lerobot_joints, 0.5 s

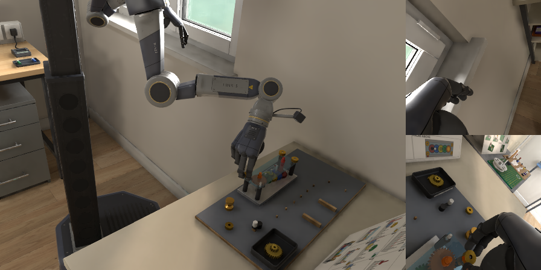R joints 56 22 -27 72 -26 -105 108, 308 -524 90, 0 -1 -100, -79 -61 1, 15, tips 13 32 124, 23 62 125, 6 62 124, -9 40 58, -21 40 52. L joints -91 -39 77 137 34 -93 19, 316 177 253, -16 6 -98, -92 34 17, 96, tips 15 12 123, 21 -106 124, 4 -106 125, -13 -107 122, -28 -104 102. Torso joints 733. Base. Camera -163 -1142 671, 39 76 -53, 91 -41 8
{"right_j1.pos": 56.0, "right_j2.pos": 21.9, "right_j3.pos": -27.5, "right_j4.pos": 72.3, "right_j5.pos": -25.5, "right_j6.pos": -104.7, "right_j7.pos": 107.6, "right_grip.pos": 16, "right_thumb_x.pos": 13.3, "right_thumb_y.pos": 32.2, "right_thumb_z.pos": 123.8, "right_index_x.pos": 23.4, "right_index_y.pos": 62.3, "right_index_z.pos": 125.0, "right_middle_x.pos": 5.5, "right_middle_y.pos": 62.2, "right_middle_z.pos": 124.4, "right_ring_x.pos": -9.4, "right_ring_y.pos": 40.2, "right_ring_z.pos": 57.9, "right_little_x.pos": -21.0, "right_little_y.pos": 40.0, "right_little_z.pos": 52.3, "left_j1.pos": -91.5, "left_j2.pos": -38.6, "left_j3.pos": 77.2, "left_j4.pos": 136.8, "left_j5.pos": 33.9, "left_j6.pos": -93.0, "left_j7.pos": 19.4, "left_grip.pos": 100, "left_thumb_x.pos": 15.0, "left_thumb_y.pos": 12.1, "left_thumb_z.pos": 123.1, "left_index_x.pos": 21.1, "left_index_y.pos": -105.7, "left_index_z.pos": 124.2, "left_middle_x.pos": 4.0, "left_middle_y.pos": -106.2, "left_middle_z.pos": 125.3, "left_ring_x.pos": -12.5, "left_ring_y.pos": -106.9, "left_ring_z.pos": 121.6, "left_little_x.pos": -28.1, "left_little_y.pos": -104.4, "left_little_z.pos": 102.2, "t1.pos": 732.6, "forward.pos": 0.0, "left.pos": 0.0, "turn_left.pos": 0.0}

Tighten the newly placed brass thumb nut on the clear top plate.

{"right_j1.pos": 70.1, "right_j2.pos": 4.9, "right_j3.pos": -29.8, "right_j4.pos": 91.0, "right_j5.pos": -28.2, "right_j6.pos": -74.6, "right_j7.pos": 58.4, "right_grip.pos": 21, "right_thumb_x.pos": 13.9, "right_thumb_y.pos": 30.1, "right_thumb_z.pos": 123.8, "right_index_x.pos": 23.4, "right_index_y.pos": 64.8, "right_index_z.pos": 125.0, "right_middle_x.pos": 5.5, "right_middle_y.pos": 64.7, "right_middle_z.pos": 124.3, "right_ring_x.pos": -9.5, "right_ring_y.pos": 40.2, "right_ring_z.pos": 58.4, "right_little_x.pos": -21.0, "right_little_y.pos": 40.0, "right_little_z.pos": 53.5, "left_j1.pos": -91.7, "left_j2.pos": -38.6, "left_j3.pos": 77.4, "left_j4.pos": 136.7, "left_j5.pos": 33.9, "left_j6.pos": -93.1, "left_j7.pos": 19.5, "left_grip.pos": 100, "left_thumb_x.pos": 15.0, "left_thumb_y.pos": 12.1, "left_thumb_z.pos": 123.1, "left_index_x.pos": 21.1, "left_index_y.pos": -105.7, "left_index_z.pos": 124.2, "left_middle_x.pos": 4.0, "left_middle_y.pos": -106.2, "left_middle_z.pos": 125.3, "left_ring_x.pos": -12.5, "left_ring_y.pos": -106.9, "left_ring_z.pos": 121.6, "left_little_x.pos": -28.1, "left_little_y.pos": -104.4, "left_little_z.pos": 102.2, "t1.pos": 732.6, "forward.pos": 0.0, "left.pos": 0.0, "turn_left.pos": 0.0}
